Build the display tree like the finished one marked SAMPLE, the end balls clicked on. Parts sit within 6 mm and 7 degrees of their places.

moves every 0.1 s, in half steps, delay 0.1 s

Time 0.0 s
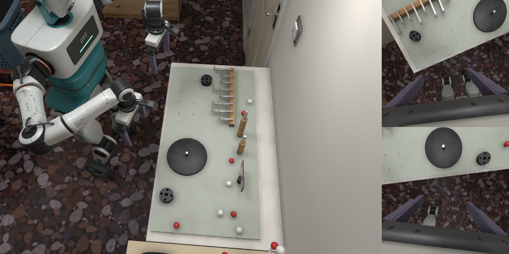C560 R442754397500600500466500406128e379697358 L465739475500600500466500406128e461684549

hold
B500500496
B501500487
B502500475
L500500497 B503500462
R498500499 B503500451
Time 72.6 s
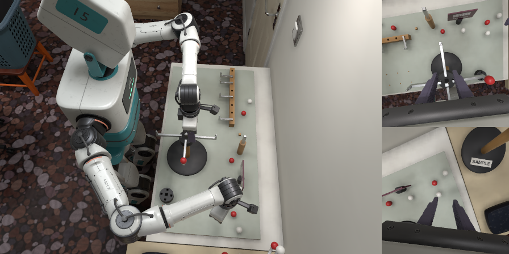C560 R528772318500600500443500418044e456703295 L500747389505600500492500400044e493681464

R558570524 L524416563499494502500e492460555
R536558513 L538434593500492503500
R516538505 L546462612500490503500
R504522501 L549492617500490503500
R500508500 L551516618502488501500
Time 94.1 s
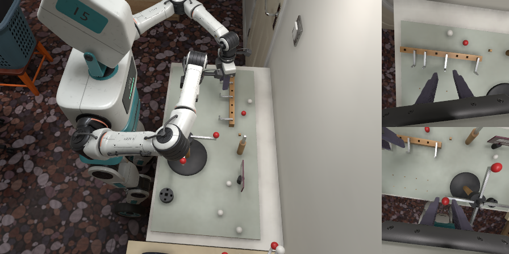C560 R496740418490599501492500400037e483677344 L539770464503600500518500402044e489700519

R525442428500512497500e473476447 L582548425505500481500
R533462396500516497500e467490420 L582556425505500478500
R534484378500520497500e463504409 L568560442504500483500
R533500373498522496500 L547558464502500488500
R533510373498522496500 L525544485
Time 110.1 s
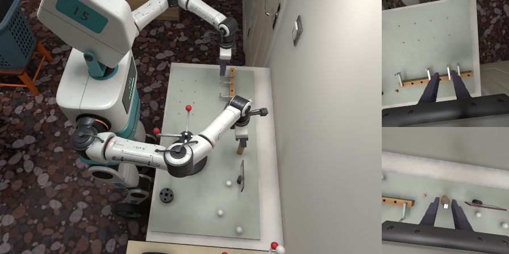C560 R554774394520598498492500400037e489701341 L536768486500600500509500600036e478698534

hold
hold
hold
hold
hold
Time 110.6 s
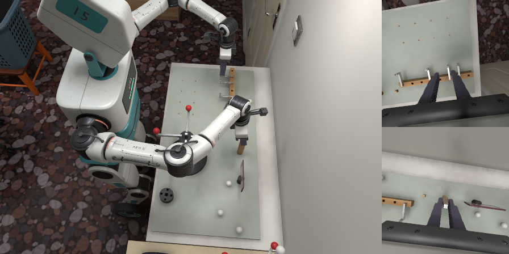C560 R554774394521598498492499400012e489700341 L536768486500600500509500600036e478698534

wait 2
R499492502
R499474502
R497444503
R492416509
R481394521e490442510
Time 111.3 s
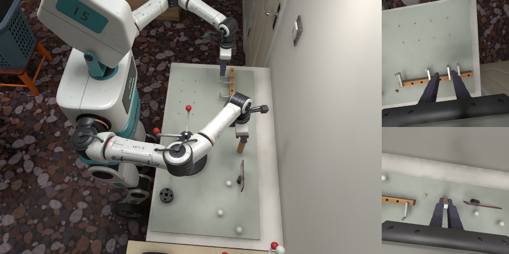C560 R554768395521598498492500400012e489697341 L536768486500600501509499600036e478698534

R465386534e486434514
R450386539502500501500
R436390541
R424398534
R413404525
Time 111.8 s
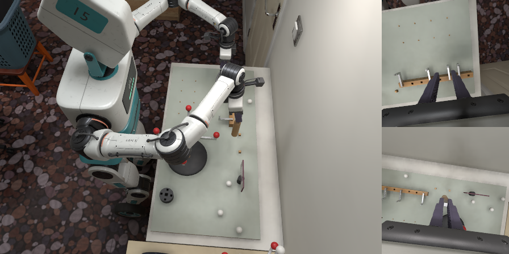C560 R543738403521598499492500400012e485681344 L536768486500600500509500600036e478698534

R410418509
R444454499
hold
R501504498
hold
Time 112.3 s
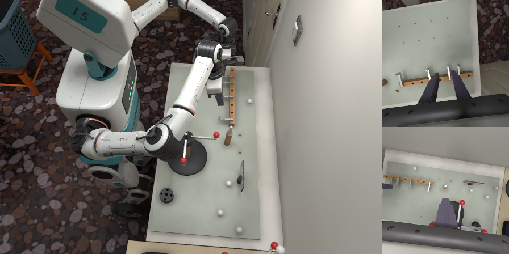C560 R526721406521598499492500400000e480671341 L536768486500600500509500600036e478698534

hold
hold
R508514499500500503536
R520532501501498506500
R536562501500496513500
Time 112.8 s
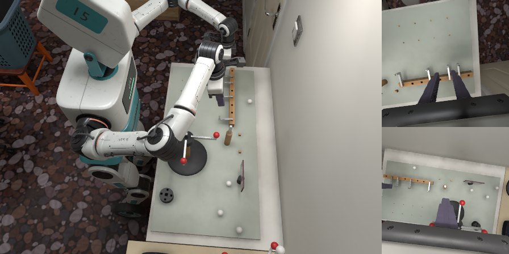C560 R527722406520598499492500400000e480672342 L536768486500600500509500600036e478698534

R544586500501494518500
R547604499501494518500
R541610500502494517500
R526602500500496513500
R516584500499498507500
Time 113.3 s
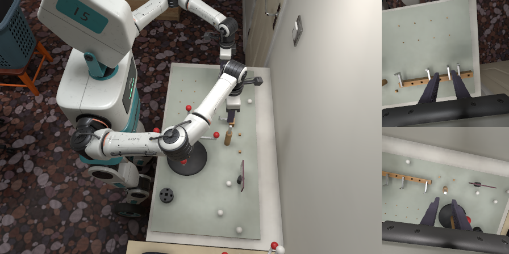C560 R538746406504600500497500400036e488687348 L536768486500600501509499600036e478698534

R506554499500498503500
R501528498
R500510500
hold
R500500500
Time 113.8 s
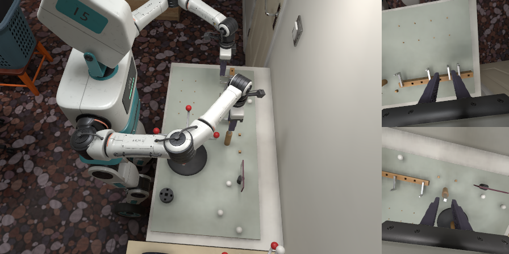C560 R540760406500600500499500400036e490694350 L536768486500600500509499600036e478698534

hold
R500504500
R502526501500504500500
R502548501
R500558500500502500500
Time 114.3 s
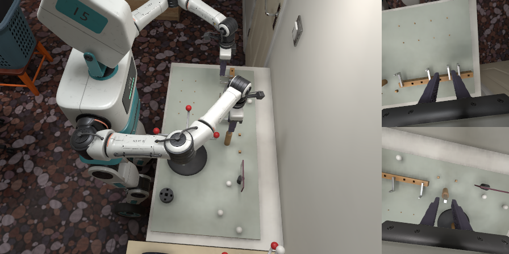C560 R540765406500600500497500400036e490697350 L536768486500600500509500600036e478698534

R500554500500502500500
R500538500
R500524500
hold
hold
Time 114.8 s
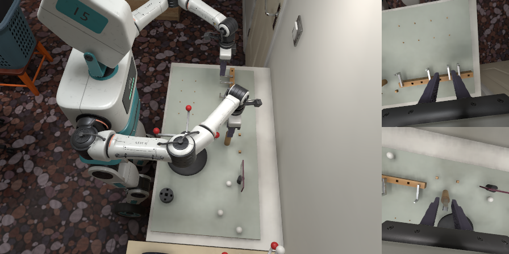C560 R540774406500600500496500400036e491702349 L536768486500600500509500600036e478698534

R500500500
hold
R500500500500500500464
hold
hold
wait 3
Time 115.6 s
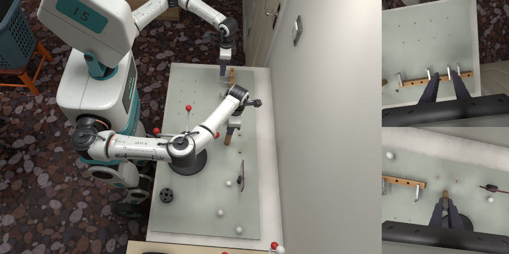C560 R540774406500600500496500400012e491702349 L536768486500600500509500600036e478698534

R500498500
R500484500
R500466500
R497440500
R494414501e493452502
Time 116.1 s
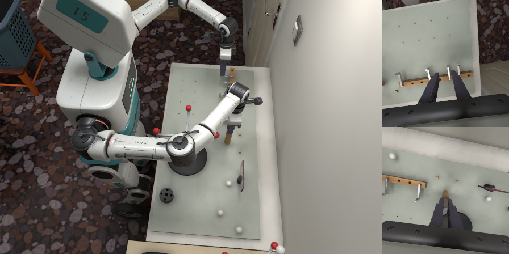C560 R540769406500600500496500400012e491700349 L536768486500600500509500600036e478698534

R486396499e488440498
R474386497
R463384495499502502500
R450388495
R438396491500502500500
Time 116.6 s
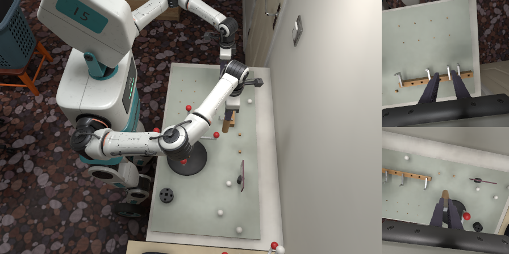C560 R533739405500600500495500400012e487685348 L536768486500600500509500600036e478698534

R427402485
R418410480500502503500e459438464
R412420475500502503500e452436461
R406432467499504502500e444438452
R405446459e442450445
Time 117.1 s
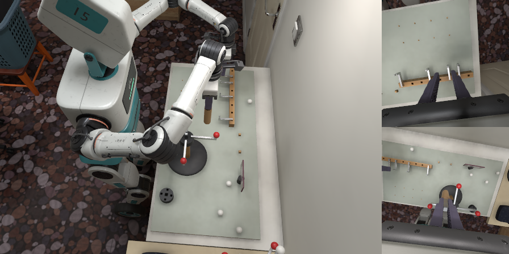C560 R511714400501600500493500400012e477669338 L536768486500600500509500600036e478699534

R415470452500502503500e451476440
R434496452e464498440
R462522464500502503500
R485536480
R496530492
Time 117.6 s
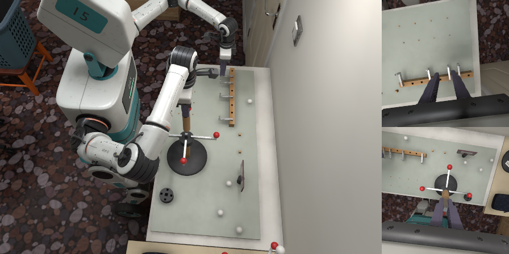C560 R493712389500600500491500400012e465663323 L536768486500600500509500600036e478698534

R500516497
R500506500
hold
hold
R502512501
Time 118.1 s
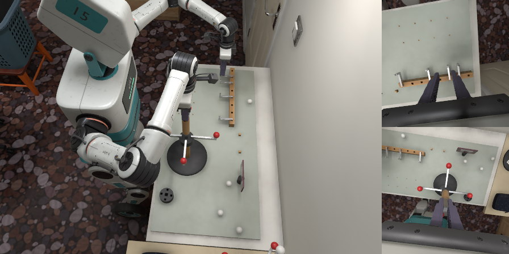C560 R493715389500600500491500400012e466665321 L536768486500600500509500600036e478698534

R500524503
R500526500
R500524500
R500528500
R500534500
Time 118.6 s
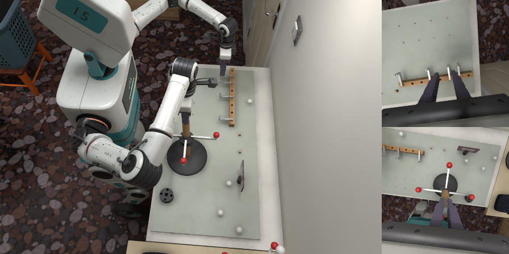C560 R493722389500600500491500400012e467668320 L536768486500600500509500600036e478698534

R500530500e501506496
R500520500
R500508500
hold
hold
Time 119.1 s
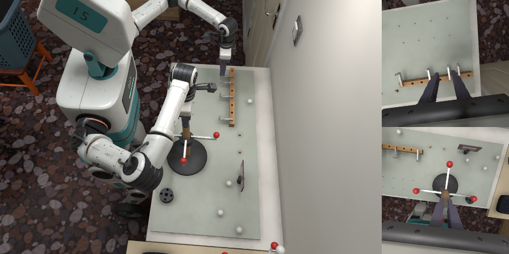C560 R493726389500600500491500400012e467669319 L536768486500600500509500600036e478698534

R500506500500500500540
R500506500500500500540
R500506500500500500540
R500506500502500501540
R500506500502500501540
R500500500500500500540
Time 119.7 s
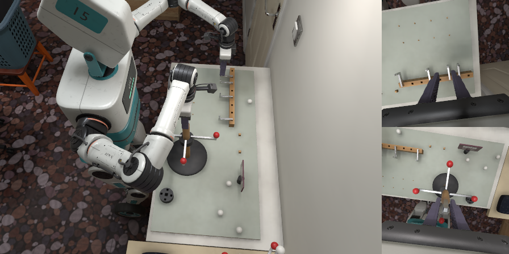C560 R493727389499600500491500400039e467670319 L536768486500600500509500600036e478698534

R500498500498500499534
hold
hold
hold
R500490500
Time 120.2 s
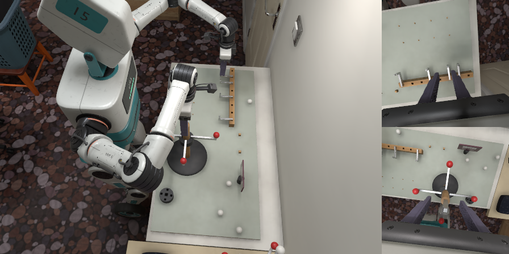C560 R493727389500600500491500400084e467670319 L536768486500600500509499600036e478698534

R500474500
R500454500
R500432500
R508422491502502501500e487474513
R517424475500506503500e481474508
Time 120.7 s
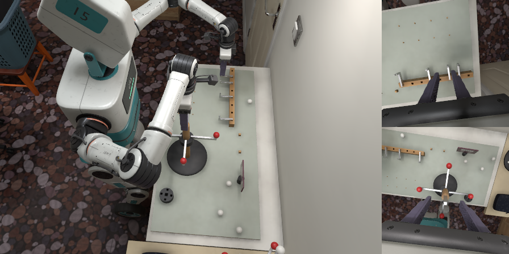C560 R493715389500600500491500400084e466666321 L536768486500600501509499600036e478698534

R533436450499510504500e470468499
R549452421499514504500e462470490
R555470400501518506500e464480481
R552490391501520506500e472494477
R544512389501522506500e475506470
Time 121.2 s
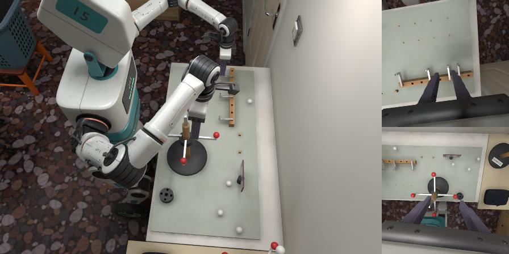C560 R505701369495600501478500402084e458659320 L536768486500600500509500600036e478698534

R530536390502524507500e480522458
R512560399502526507500
R492580411501526506500
R471594430501524506500
R457600452502522507500e455552438
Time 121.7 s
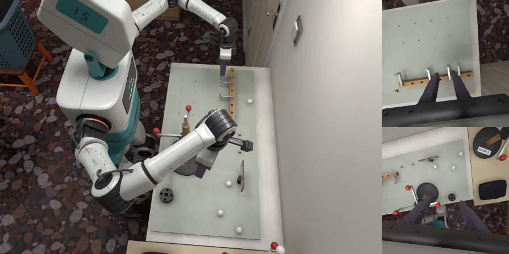C560 R508716342489599506456500410084e452667307 L536768486500600500509500600036e478699534

R447606470502520507500e454556442
R440606482503520505500
R438606491503518505500
R438606501503516505500
R438606507502514504500
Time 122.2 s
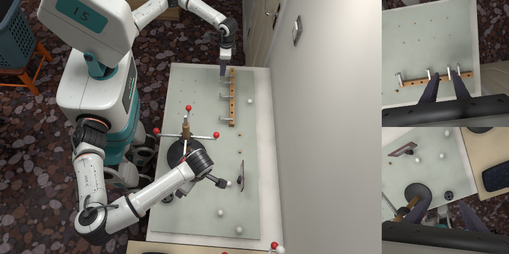C560 R492746336485598511440500420084e439684291 L536768486500600500509500600036e478698534

R440606511502510504500
R445608514503506503500
R449608518502504501500e471554485
R458600517e486546491
R472588513e494532495
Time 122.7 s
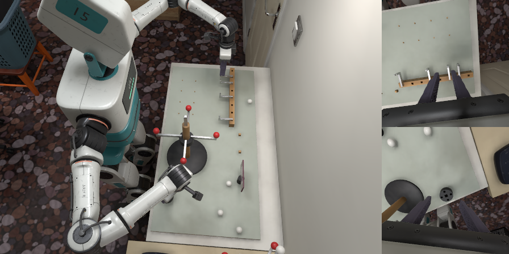C560 R477776340484598514434500425084e429700285 L536768486500600500509500600036e478699534

R482566509e501520498
R491538505
R497516503
R500506500
hold
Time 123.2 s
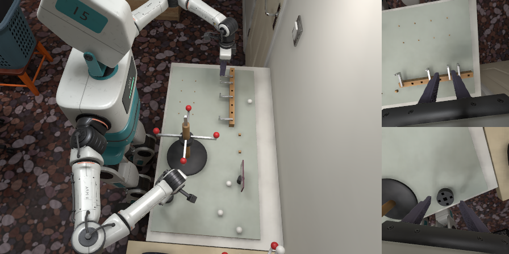C560 R473788342484598514434500425084e429705284 L536768486500600501509499600036e478698534

hold
hold
R497520503
R493540505
R492546507
R492544507
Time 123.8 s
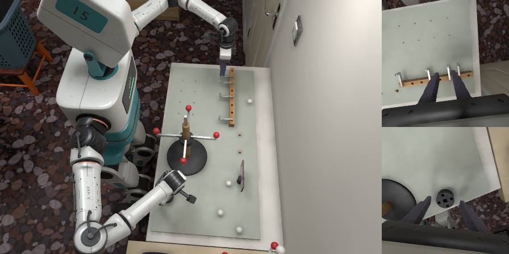C560 R473793342484598514434500425084e430706284 L536768486500600500509500600036e478698534

R493532505
R497518503
R500508500
hold
hold
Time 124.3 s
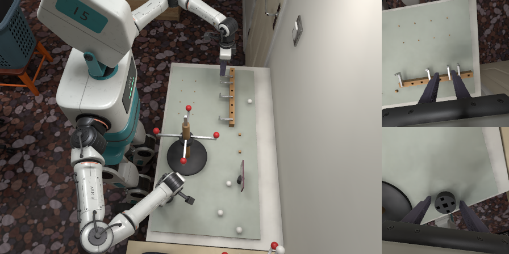C560 R471800343484598514434500425084e432707285 L536768486500600500509499600036e478698534

hold
R500500500500500500460
R500500500500500500460
R500500500500500500460
R500500500500500500460
R500500500500500500460
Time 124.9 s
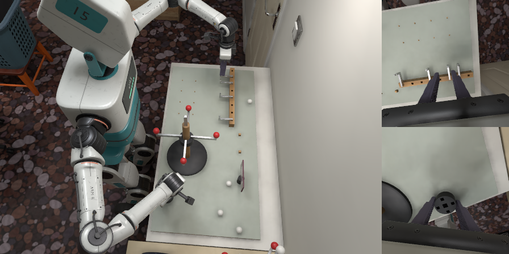C560 R471800343484598514434500425058e432707285 L536768486500600500509500600036e478698534

R500500500500500500490
R500490500500500500490
R500472500500500500490
R499442502
R496408502
R492386501
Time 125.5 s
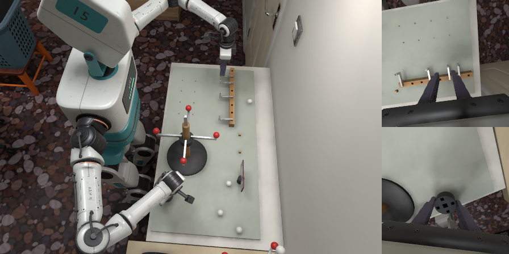C560 R471794343484598514434500425058e430706284 L536768486500600500509500600036e478698534

R486376501
R479372504
R475370505499498502500
R473372511499496502500
R469374519500496503500
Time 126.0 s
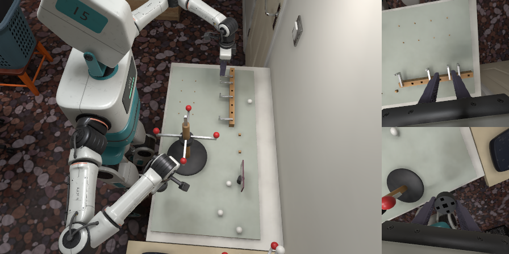C560 R467760344485598513434500425058e423703283 L536768486500600500509500600036e478698534

R475374528502496501500
R483376540502496501500e540434520
R499384556500494503500e556416532
R517392571500494503500e568406547
R537404581502496501500
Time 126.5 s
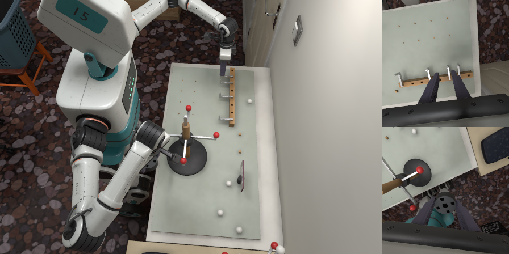C560 R462726353485598513438500422058e432688288 L536768486500600501509499600036e478699534

R556418587502496501500
R571434591502496501500
R582450592501496498500e575440589
R586468585501496498500e565454588
R583486575501496498500
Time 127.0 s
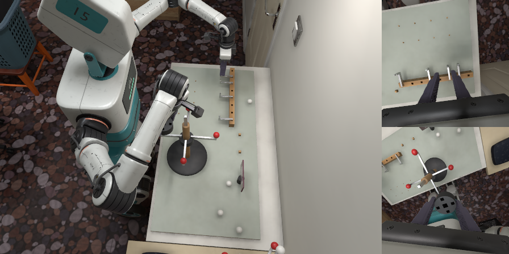C560 R478705376482598512441499419058e454666308 L536768486500600501509499600036e478698534

R567510557
R542532534
R520536514
R506526502
R503512500
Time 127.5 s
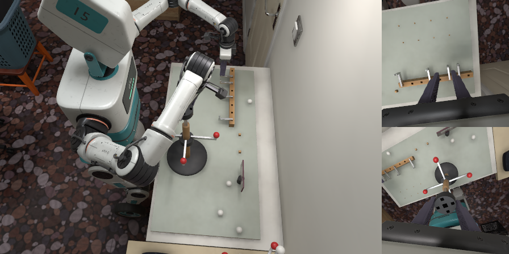C560 R492708389483598512443500418058e465665321 L536768486500600501509499600036e478698534

R500504500
hold
hold
hold
R501508498
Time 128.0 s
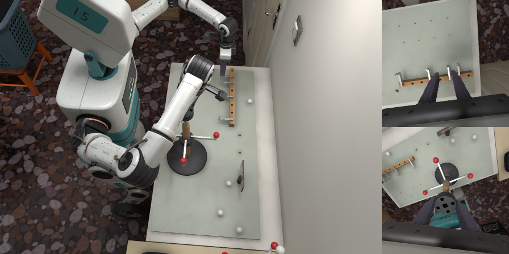C560 R493709389483598512443500418058e465665321 L536768486500600500509500600036e478698534

R501518498
R500522500
R500522500
R500534500e499508492
R500546500e500512490
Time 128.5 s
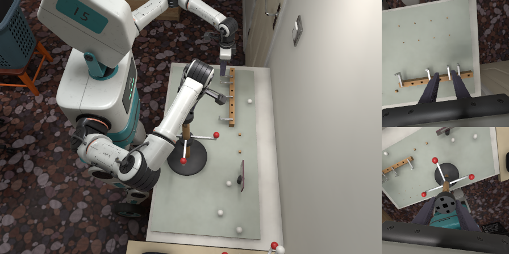C560 R493715389483598512443500418058e466667319 L536768486500600500509500600036e478699534

R500548500e504516488
R500546500e506518489
R500536500e503514493
R500524500
R500512500
